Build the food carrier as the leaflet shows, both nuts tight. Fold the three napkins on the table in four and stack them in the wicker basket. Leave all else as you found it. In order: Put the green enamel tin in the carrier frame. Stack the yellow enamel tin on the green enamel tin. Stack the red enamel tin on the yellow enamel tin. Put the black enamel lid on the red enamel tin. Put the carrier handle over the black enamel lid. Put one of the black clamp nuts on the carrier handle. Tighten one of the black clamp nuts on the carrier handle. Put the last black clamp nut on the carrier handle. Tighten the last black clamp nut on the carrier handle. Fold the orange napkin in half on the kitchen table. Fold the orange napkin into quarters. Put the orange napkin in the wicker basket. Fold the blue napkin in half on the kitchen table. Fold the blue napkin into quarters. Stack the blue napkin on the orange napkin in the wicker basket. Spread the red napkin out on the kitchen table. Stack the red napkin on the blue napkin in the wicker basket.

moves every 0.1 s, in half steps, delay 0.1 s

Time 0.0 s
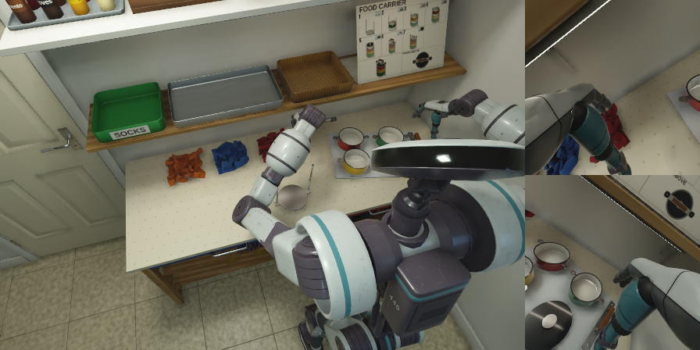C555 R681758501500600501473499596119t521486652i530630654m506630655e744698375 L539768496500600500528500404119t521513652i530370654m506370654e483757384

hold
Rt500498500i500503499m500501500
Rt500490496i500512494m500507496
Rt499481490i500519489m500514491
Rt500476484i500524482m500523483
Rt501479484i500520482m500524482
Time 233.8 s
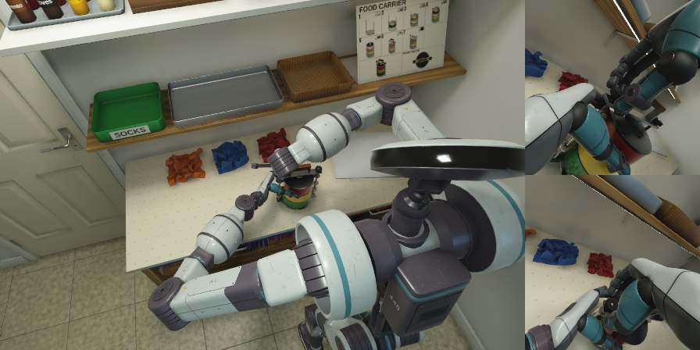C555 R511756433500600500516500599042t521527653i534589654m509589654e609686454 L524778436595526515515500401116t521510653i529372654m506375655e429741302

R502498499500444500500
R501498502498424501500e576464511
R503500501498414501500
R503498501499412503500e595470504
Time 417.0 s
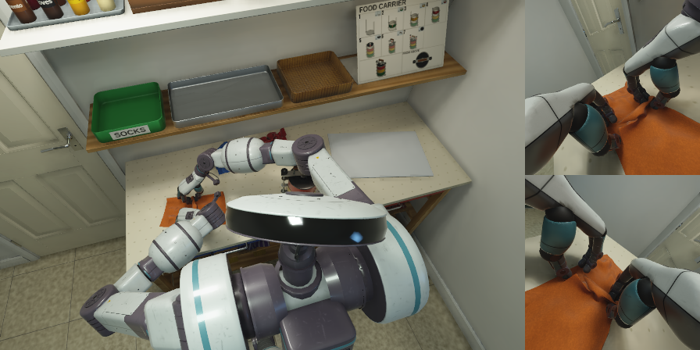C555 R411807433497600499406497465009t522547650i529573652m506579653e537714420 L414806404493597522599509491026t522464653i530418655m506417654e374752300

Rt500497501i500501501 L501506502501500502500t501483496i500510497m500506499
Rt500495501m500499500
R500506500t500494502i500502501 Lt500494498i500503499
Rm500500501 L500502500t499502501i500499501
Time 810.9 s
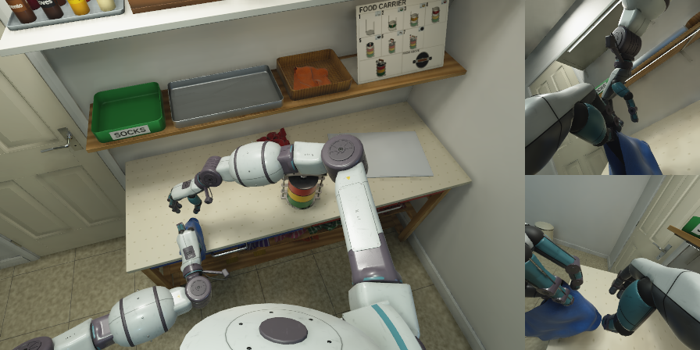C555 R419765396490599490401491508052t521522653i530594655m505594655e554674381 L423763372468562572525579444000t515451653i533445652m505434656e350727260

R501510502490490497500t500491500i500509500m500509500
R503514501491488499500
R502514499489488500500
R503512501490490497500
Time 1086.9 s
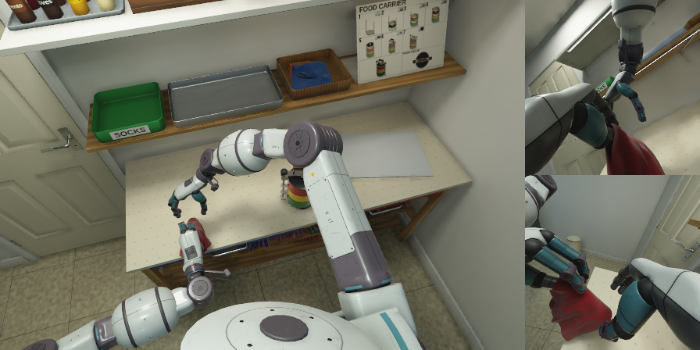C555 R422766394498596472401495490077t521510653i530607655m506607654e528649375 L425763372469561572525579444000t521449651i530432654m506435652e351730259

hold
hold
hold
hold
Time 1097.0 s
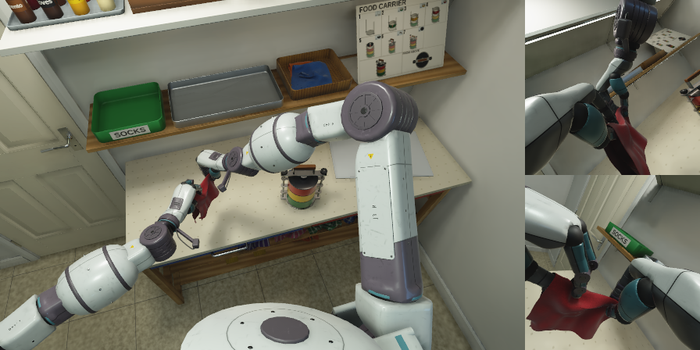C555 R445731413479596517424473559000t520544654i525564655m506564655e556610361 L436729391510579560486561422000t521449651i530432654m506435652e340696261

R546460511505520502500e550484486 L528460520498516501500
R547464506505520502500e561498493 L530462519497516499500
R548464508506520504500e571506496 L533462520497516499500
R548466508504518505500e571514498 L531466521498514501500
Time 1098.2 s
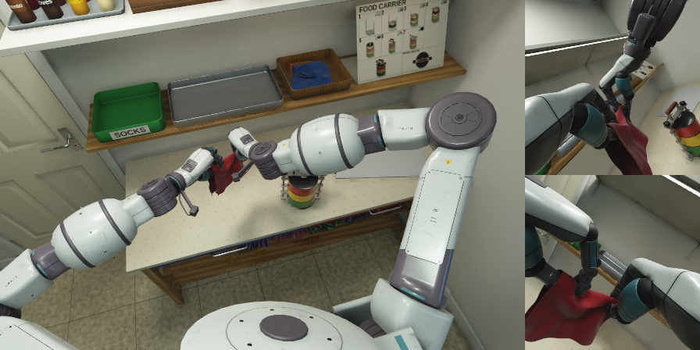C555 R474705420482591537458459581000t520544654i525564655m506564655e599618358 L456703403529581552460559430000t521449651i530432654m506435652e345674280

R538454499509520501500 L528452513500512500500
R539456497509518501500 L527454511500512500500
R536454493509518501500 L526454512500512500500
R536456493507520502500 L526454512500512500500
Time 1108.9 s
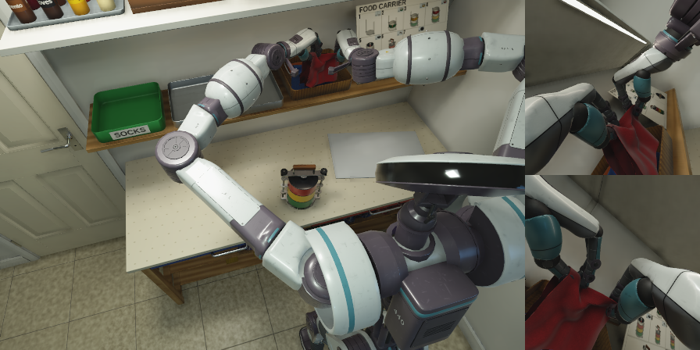C555 R567673512496578562495438578000t520544654i525564655m506564655e680623425 L544672509545576546447565445000t521448651i531433654m505435653e441665379

R500508500
L500506500
hold
hold
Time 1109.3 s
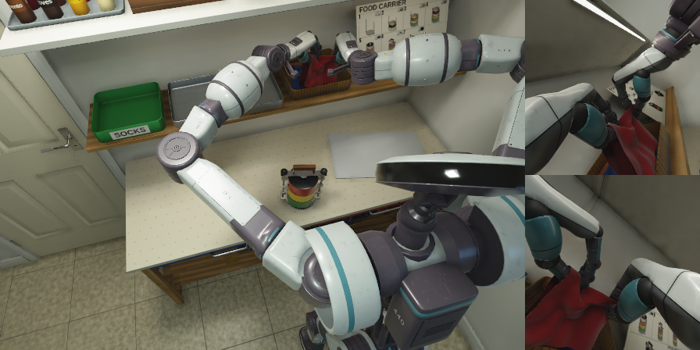C555 R567675513496579561495439579000t520544654i525564655m506564655e679624426 L544673510545576546447565445000t521449651i531433654m506435653e441666380

hold
hold
hold
hold
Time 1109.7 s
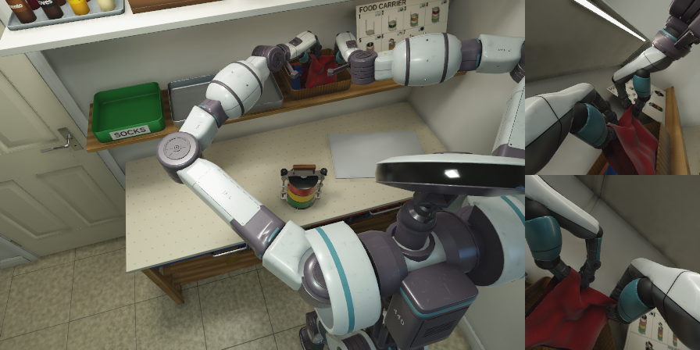C555 R567675513496579561495439579000t520544654i525564655m506564655e679624426 L544673510545576546447565445000t521449651i531433654m506435653e441666380

hold
hold
hold
hold
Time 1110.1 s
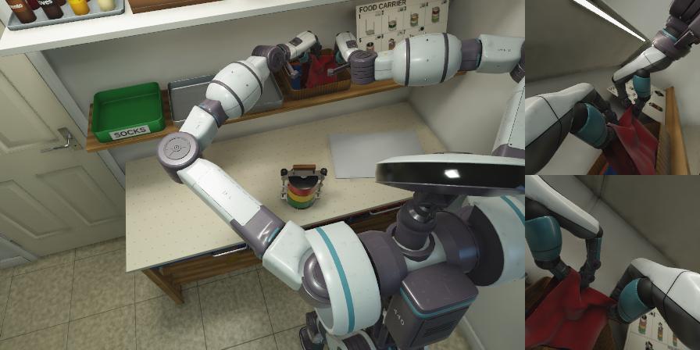C555 R567675513496579561495438579000t520544654i525564655m506564655e679624426 L544673510545576546447565445000t521449651i531433654m506435653e441666380

hold
hold
hold
hold
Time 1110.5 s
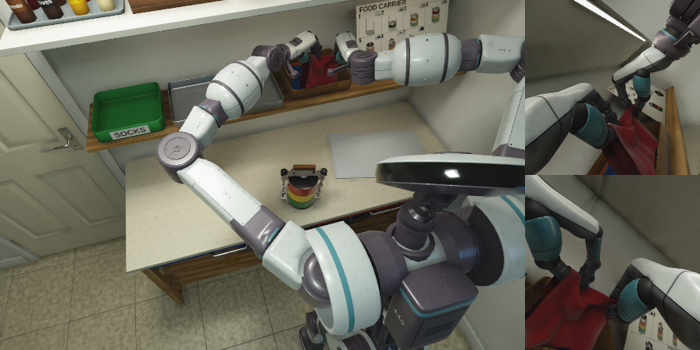C555 R567675513496579561495438579000t520544654i525564655m506564655e679624426 L544673510545576546447565445000t521449651i531433654m506435653e441666380

hold
hold
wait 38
R499504504 L499504503499500503500
R498510507497500499500 L498510505
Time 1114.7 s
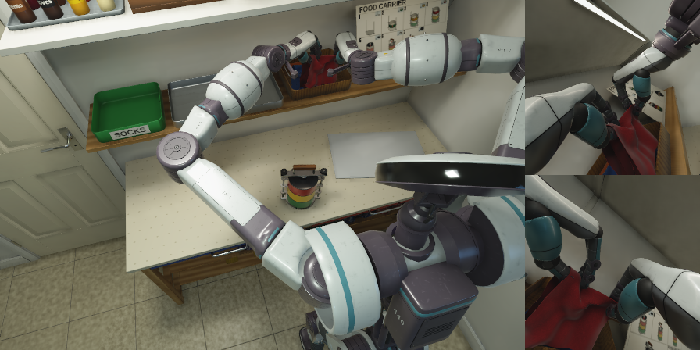C555 R567675513496579561495438579000t520544654i525564655m506564655e679624426 L544673510545576546447565445000t521449651i531433654m506435653e441666380

R498516511 L497516510497500503500
R495518517496500499500 L496520512
R494520519496498499500e490504508 L497518514497500503500
R496520518496498499500e489502506 L497520514495500504500
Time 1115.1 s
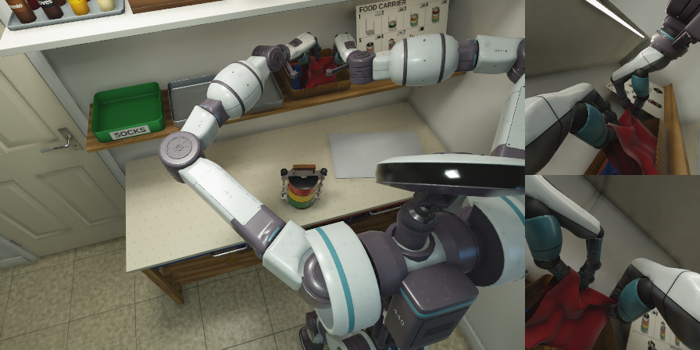C555 R567678514496580560495440580000t520544654i525564655m506564655e678625427 L543676511544578545446563444000t521449651i531433654m506435653e442667381

R498518518496500501500 L497516514495500504500
R495522517494500500500 L497524514495500504500
R494518519494500500500 L496518518497500503500
R495516521 L494516519498500505500
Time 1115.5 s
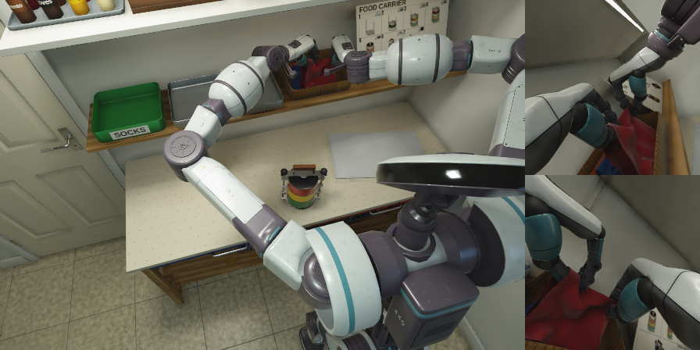C555 R566682518496582557495443582000t520544654i525564655m506564655e676627429 L542680514542580542444560442000t521449651i531433654m506435653e444668384

R495520521496500499500 L495518517498500505500
R495516521496500499500 L495514517497498503500e510496509
R494514519496500499500 L497514516497500503500e513496512
R497516520494500500500 L496516518497500503500
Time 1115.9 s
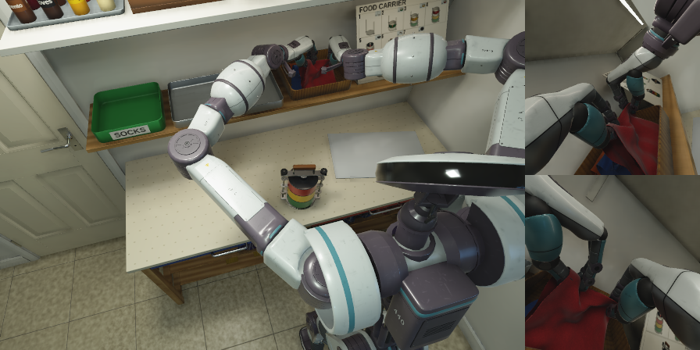C555 R564686523497584554494446584000t520544654i525564655m506564655e673628431 L541684518540582540443557441000t521448651i531433654m506435653e446669386

R495516521e486504507 L496518518496500506500
R495516523496500501500e488504507 L494516519
R493516522496500499500e486504507 L496516518497500503500
R495516521496500499500e486510509 L494518519497498503500
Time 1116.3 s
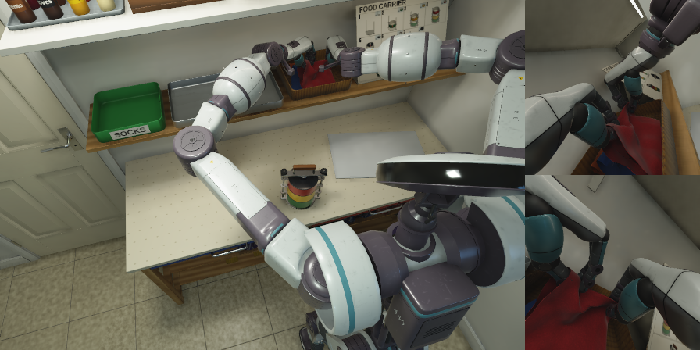C555 R563690528497586550494449586000t520544654i525564655m506564655e670629432 L540688522537585538441553440000t521448651i531433654m506435653e449669389

R493514522e486510509 L496514518
R495512523498500501500e486506507 L496512518499500503500
R495518521496500499500 L495522517497500503500
R494512524 L494510519499500503500
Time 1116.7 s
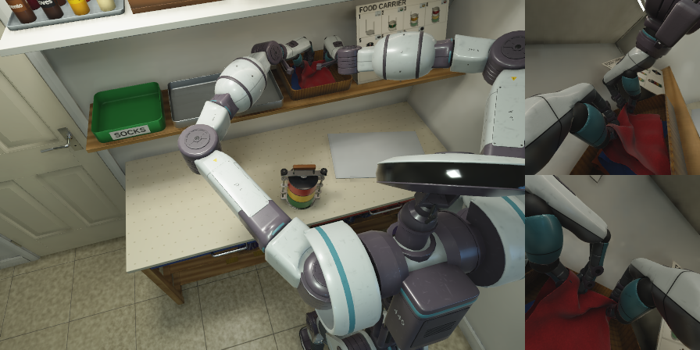C555 R562694532497588548494452588000t520544654i525564655m506564655e667631434 L539692526536586537440551438000t521448651i531433654m506435653e453671392

R495514523498500501500 L494512519499500503500
R495518521496500501500 L496516518497500503500
R494512524 L497512520
R494514524497500499500 L496512518499500503500
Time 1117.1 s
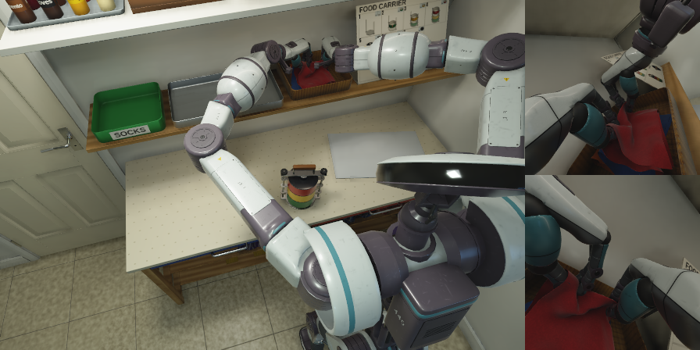C555 R561696537497589546495454589000t520544654i525564655m506564655e664634436 L538695530534587535439549438000t521448651i531433654m506435653e456673394

R495514523497500499500e481504507 L494518519497500503500
R493512522498500501500 L494514519
R493512522498500501500 L494512519499498503500
R495514521 L496514518
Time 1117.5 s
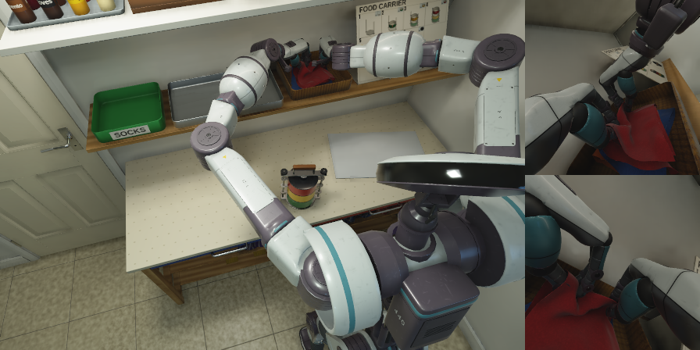C555 R559699542497590544494456590000t520544654i525564655m506564655e660635438 L537697534533588534438547437000t521448651i531433654m506435653e460674397

R496510518498498501500 L497510516499500503500
R497508514 L496506512
R498504507500500500500 L498504507
L501502502
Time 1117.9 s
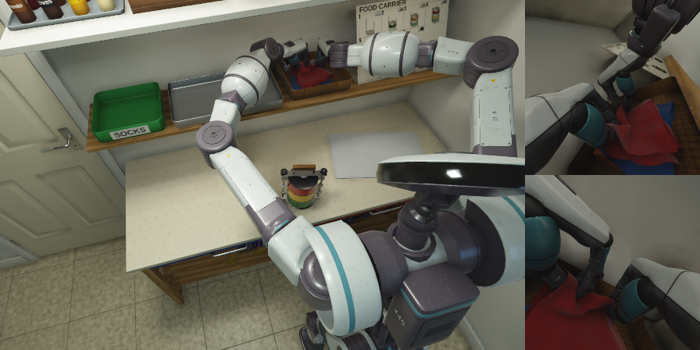C555 R558702545497591542494458590000t520544654i525564655m506564655e658637439 L536700537532589533438546436000t521448651i531433654m506435653e463675400

hold
hold
hold
hold
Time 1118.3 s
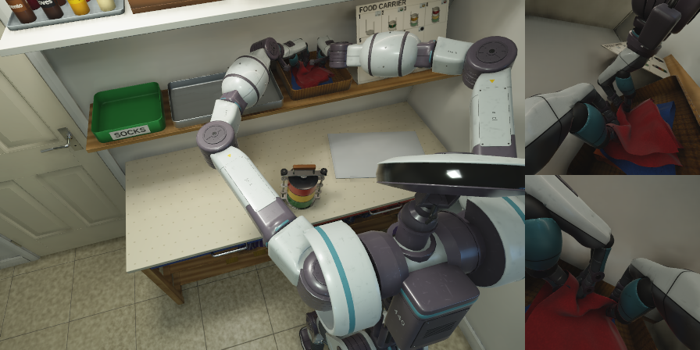C555 R558702546497590543494457590000t520544654i525564655m506564655e657637439 L536700537532589533438546436000t521448651i531433654m506435653e463676400

hold
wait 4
R502504499497500499500 L500502500498500501500
R501506497496500499500
R502508493494500500500 L499502498498500501500
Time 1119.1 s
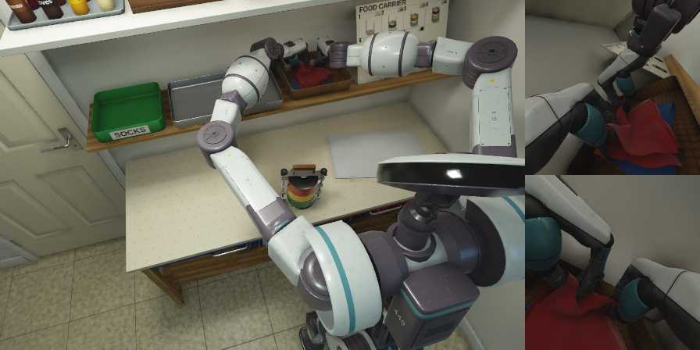C555 R558702546497591542494457590000t520544654i525564655m506564655e657637439 L536700537532589533438546436000t521448651i531433654m506435653e463675400

R503508490492500501500 L501504496499500503500
R504506488494502500500e501492497
R503504486496502499500e501488496 L501502496
R501502485496502499500 L500502494
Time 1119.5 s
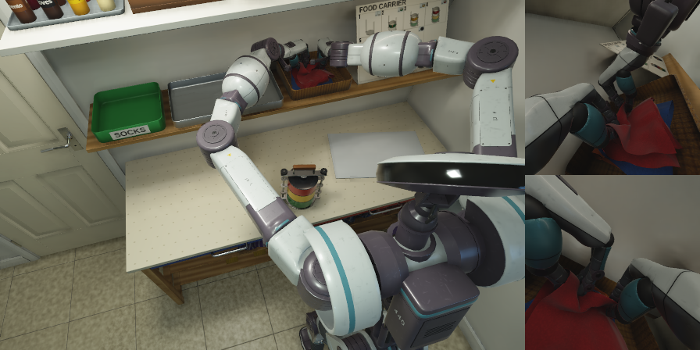C555 R559703544497592538494462592000t520544654i525564655m506564655e658637439 L536701537531590532437544436000t521448651i531433654m506435653e463675400

R501500485 L500498494
R502502482497502499500 L500502494
R503502484497502499500 L502502493e492492496
R502500487498502501500 L501500491
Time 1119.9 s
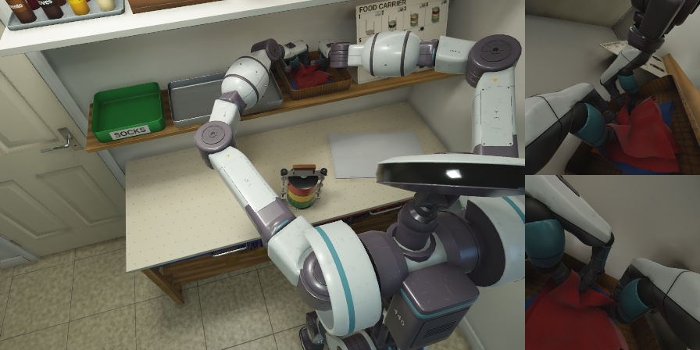C555 R559704541498593536495464593000t520544654i525564655m506564655e659636438 L536701536530590532437544436000t521448651i531433654m506435653e462675399

R503502484498502501500 L499500492
R502500487497502499500 L500500494
R501498491 L502500495
hold
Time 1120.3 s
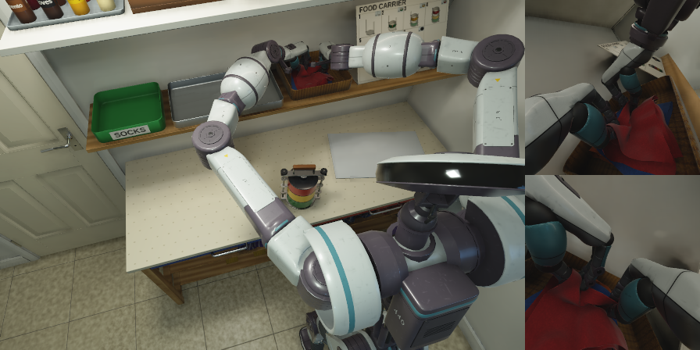C555 R560704537499594535497465594000t520544654i525564655m506564655e660635438 L537701534531590532437544436000t521448651i531433654m506435653e460674398

hold
R500500500
hold
hold
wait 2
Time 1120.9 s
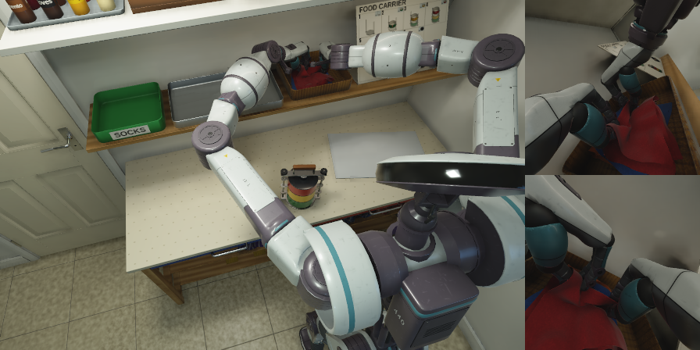C555 R560704536499594534497466594000t520544654i525564655m506564655e660635438 L537701533531590532437544436000t521448651i531433654m506435653e460674398

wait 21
R499500504 L498500505
R498498507 L495500510
R499498509 L497500514
R500498511 L497498514t503480492
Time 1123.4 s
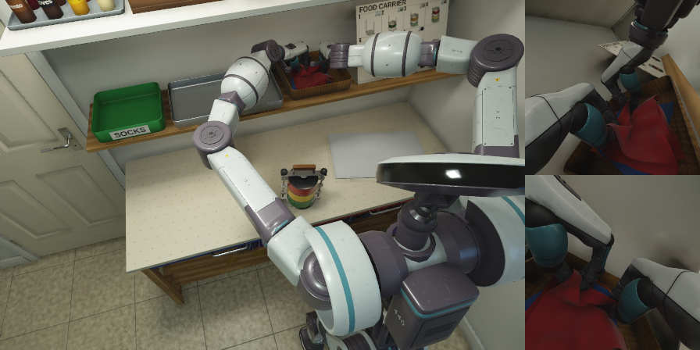C555 R560704537499594534497466594000t520544654i525564655m506564655e659635438 L536701535531590532437544436000t521448651i531433654m506435653e461674398

R501498508t504523492i504485494m500495496 L499494515t502486495i498510495m500502498
R499498504t502513496i504494497m500499498 L503490514t501497499i498503498m500498500
R499496504t501502499i502508501m500506500 L502490512t500509501i498494500m500492501
R499496504t499504499i500503499m500503500 L499492509t501508503i499497501m500495502
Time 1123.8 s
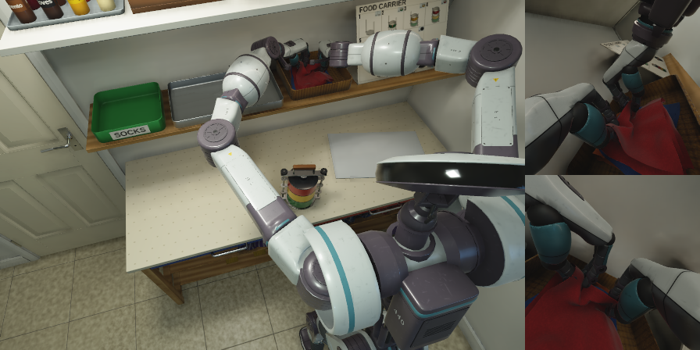C555 R559703539499594534497466594000t522545654i530565655m505565654e659635438 L536700538531590532437544436000t520448651i530431654m506433653e464674400

R499496504t499500500i500505499m500506500e497496499 L493496509t501512503i500493501m500493502
R498496505i501502499m500503500e496496499 L493496509t500505501i500496500m500497500
R498492507t500495500i501506499m500506500e497496499 L490494508501506497500t500505500i500495500m500494500
R499494509t500498500i500502500m500501500e496496499 L488494507501510497500t500499499i500501500m500500499
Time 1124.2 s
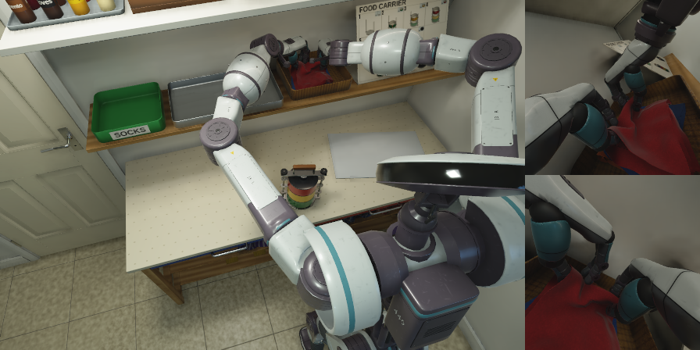C555 R559702540499594534497466594005t521546653i530571654m506571654e658635438 L535699540531590532437544436013t521459654i530426654m506426654e465674402

R498492513t500495500i500504500m500504500 L484494508502508499500t500502500i500498500m500498500
R495492515t500494500i500505501m500506500 L483492506
R496490518t500490500i500508500m500509500 L480490503t500505500i500495500m500495500
R496490518 L480486499t500501500i500499500m500499500
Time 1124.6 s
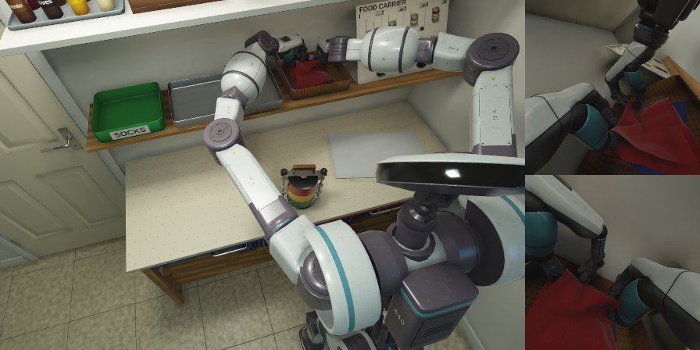C555 R559701542499594534497466594013t521542653i530575654m505575654e656635438 L532697541533589531435545440016t521460653i530424654m506424654e467676403

R497488520i500504500 L480486497t500504500i500496500m500496500
R497486520 L481482494t500506500i500494500m500494500
R498484518 L480480490t500508500i500491500m500491500e486484490
R500480513 L480474486
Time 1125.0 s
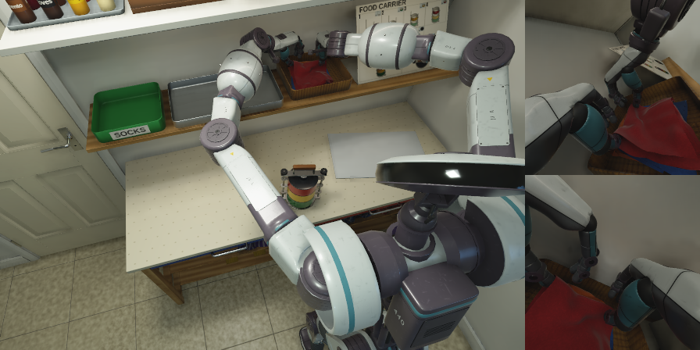C555 R558698547499594534497466594028t521534653i530581654m505582654e654635439 L528694540533589531435545439028t521466653i530418654m506418654e466675402

R503470503 L482468481
R508466493e507480491 L485468476i500499500
R514464480e519476487 L489466474499494498500
R518466472e526476484 L491466474499490498500
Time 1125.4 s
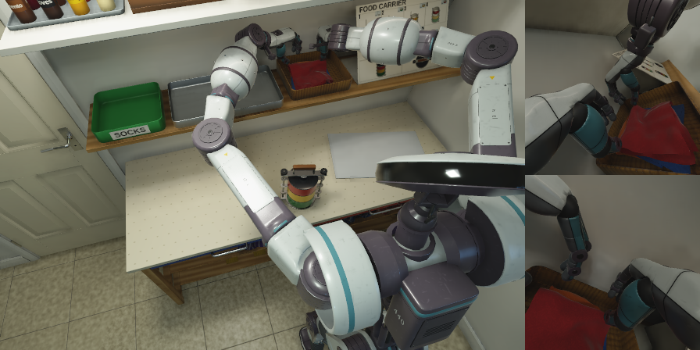C555 R559692547499594534497466594028t521534653i530582654m505582654e654633438 L524687536533589531435545439037t521470653i530413655m506413654e461672399

R516474473 L494470477500488500500
R510480481 L496478482500490500500
R505496492 L498492490
hold
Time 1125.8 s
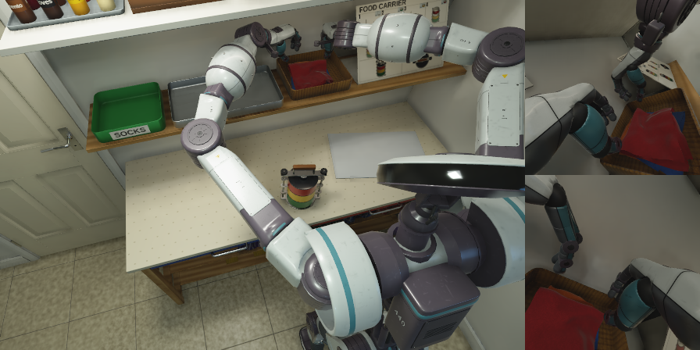C555 R562687542499594535497465594028t521534653i530582654m505582654e659629435 L523681531531589534440546434037t521470653i530413655m506413654e455666393

hold
hold
hold
L501496497
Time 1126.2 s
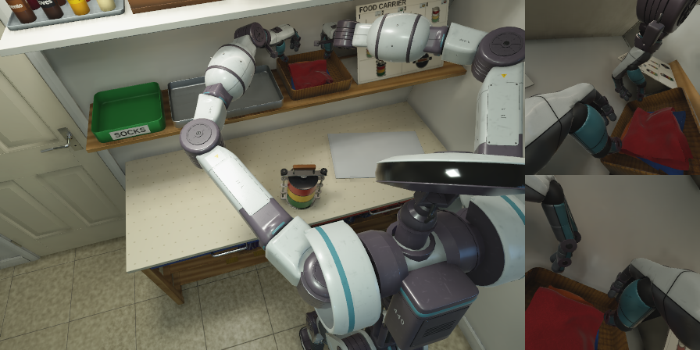C555 R562687543499594534497466594028t521534653i530582654m505582654e659629435 L522682531531589534440546434037t521470653i530413655m506413654e454666393

hold
hold
R504498488 L500500487498498501500
R509492473 L498498471498494501500
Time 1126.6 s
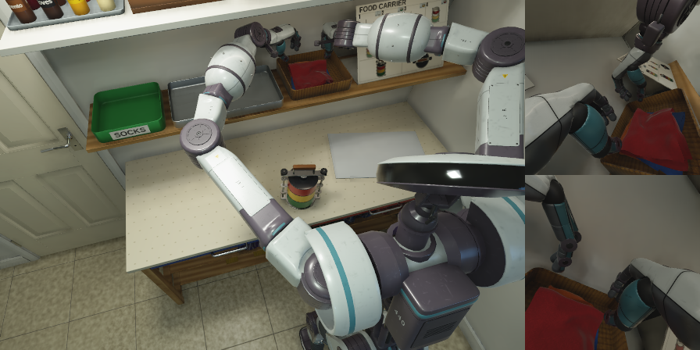C555 R562687542499594534497466594028t521534653i530582654m505582654e659629435 L523681531531589534440546434037t521470653i530413655m506413654e454666393

R515482454500498500500e536482481 L496490448501492502500e454470455
R521478439e542478476 L493486432501492502500e446466443
R523478434500498500500e548482474 L490486425500492500500e446464439
R524484438498498501500t500499500i500502500m500502500e547486477 L489492428498490501500t500502500i500499500m500499500
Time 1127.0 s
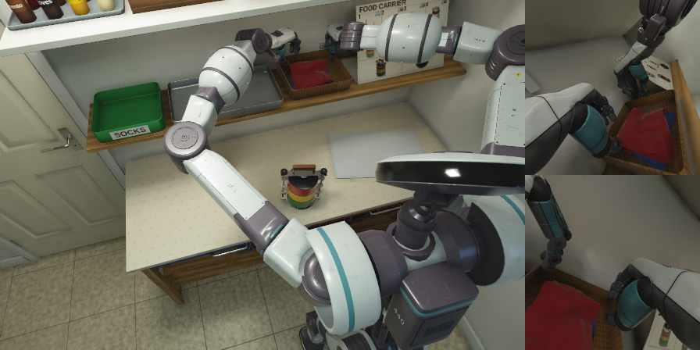C555 R565683532499594535496465594028t521534653i530582654m505582654e666626432 L522680520528589535444545431037t521470653i530413655m506413654e446661384

R525490444498498501500t500495500i500505500m500505500e547488477 L488494432498490501500t500506500i500495500m500495500
R525496446497496499500t500492500i500509500m500508500 L487498435498490501500t500509500i500492500m500492500
R525500446497496499500t500489500i500511500m500510500 L483502434496490501500t501511500i500489500m500490500
R527498446498496501500t501489500i500511500m500511500e544494476 L479500431496488501500t501511500i500489500m500489500e478486468
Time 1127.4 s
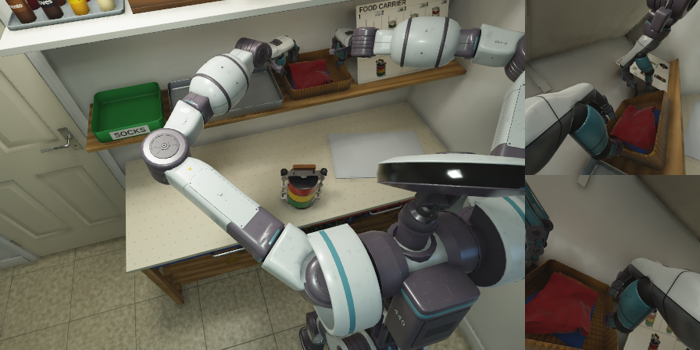C555 R571681520498594535494465594040t521528653i530588655m505588654e676624427 L519679505525590537449544426049t521477653i530407655m506407654e436653371

R528498447498494501500t501488500i500511500m500512500e546494473 L476498432496488501500t500512500i500489500m500489500e465476438
R529500449497494499500t500488500i500511500m500512500 L474500433498488501500t500512500i500489500m500489500e468470435
R531504451496494499500t500488500i500511500m500511500 L472502434496488501500t500512500i500489500m500489500e471476438
R532502454496494499500t500488500i500511500m500511500 L471504438496486501500t500511500i500489500m500489500
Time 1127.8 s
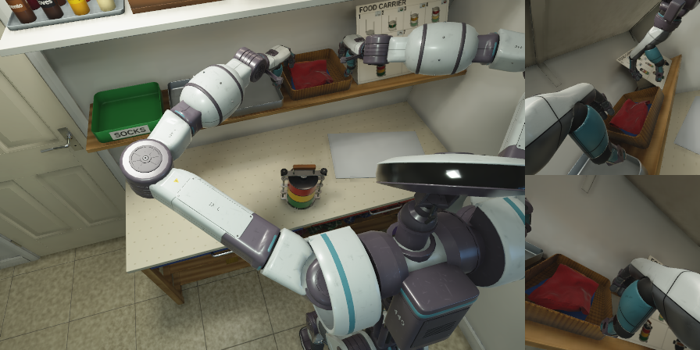C555 R577682509496594534490466593068t521514653i530602655m505602655e686623422 L514679491521590537456543421077t521491653i530393655m506393654e429648357

R534508458496494499500t500488500i500511500m500511500 L468510439496486501500t500511500i500489500m500488500
R532508459497494499500t500488500i500511500m500511500 L468508439496488501500t500512500i500489500m500488500
R532504459497494499500t500489500i500511500m500511500e545508471 L466506440496488501500t500510500i500490500m500489500
R534506458497494499500t500489500m501511500 L466508440496488501500t500511498i500490499m500489500
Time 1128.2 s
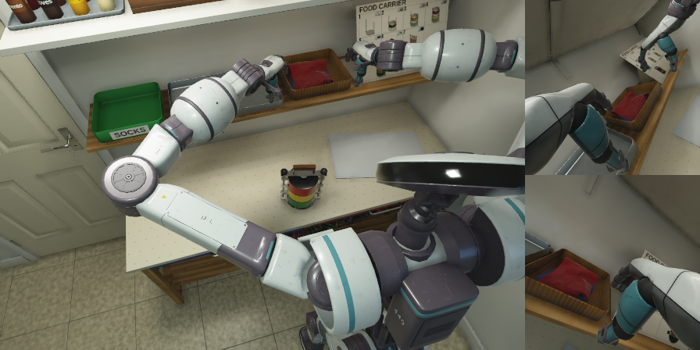C555 R584683499495594532486467593096t521499653i530616655m505616655e697626416 L507681478516591537464541416106t521506654i530379655m506379654e423647344

R534506460t500490499i500511499m501511500e547530477 L464510441496488501500e481504441
R534508460498496501500t500492499i500509499m500509500e553548481 L464510441494488502500
R536510464496494499500e551538475 L464510443494486502500
R536512464496492499500 L464512443494486502500
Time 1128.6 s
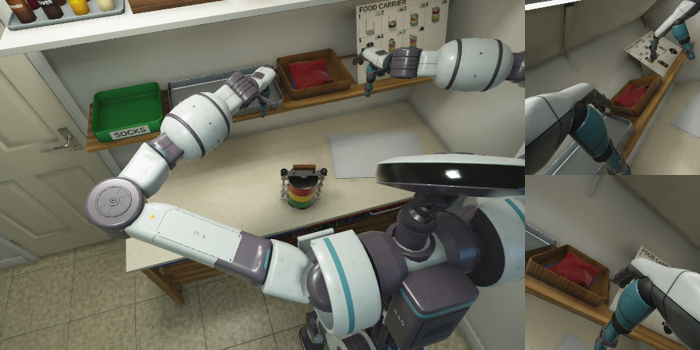C555 R590684492494595532483468593119t521488652i530628654m506628655e707632411 L500682466513592537470539413119t521514652i530371654m506370654e418649331

R536510464498492501500 L463512443496486501500
R535514462500492500500 L462516441496486501500
R536516464500492500500 L463518443496486501500
R537518466499492498500 L463518445496486501500
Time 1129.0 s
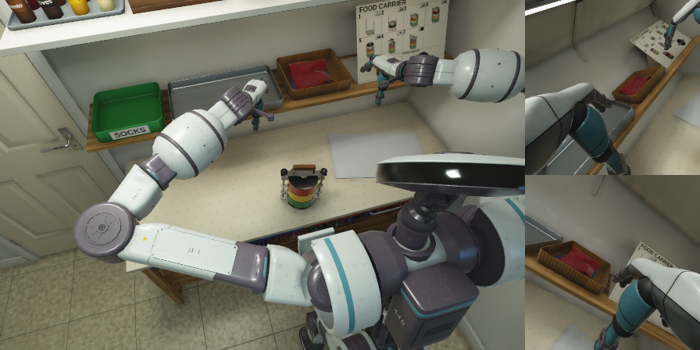C555 R599687483492595531477468592119t521487652i530630654m505630655e718639404 L492686452508593536481537409119t521514652i530371654m506370654e414653318

R539522467497492499500e543530459 L462522448494486502500
R538524469498492501500e541538460 L463526450494486500500
R538524469498492501500e543554461 L461526450496488501500
R539528471498492501500e543564461 L461528450496488501500
